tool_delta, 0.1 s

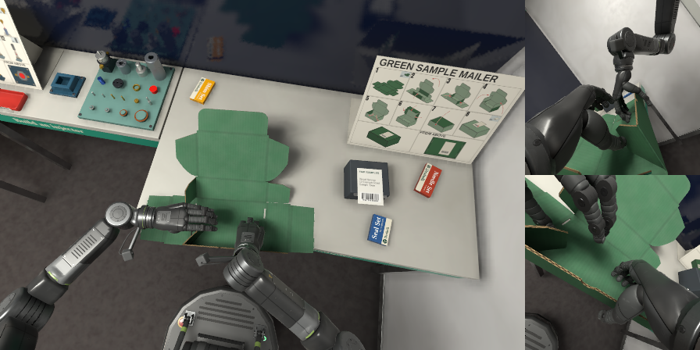R -51 894 101, -2 99 -11, 8 11 99, 73, tips 15 6 125, 22 96 124, 4 91 124, -12 87 122, -28 88 109. L -166 835 136, 72 70 -3, -69 72 3, 71, tips 13 -3 124, 21 -90 125, 4 -89 125, -13 -90 121, -27 -92 108. Base. Camera 1715, 0 94 34, 100 0 0

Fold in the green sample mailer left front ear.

R497494517508498500484t500503500i499491501m500499501r500496500l500497500 L518489512500502502499t501499500i500500500m500500500r500500500l500500500 B500500500
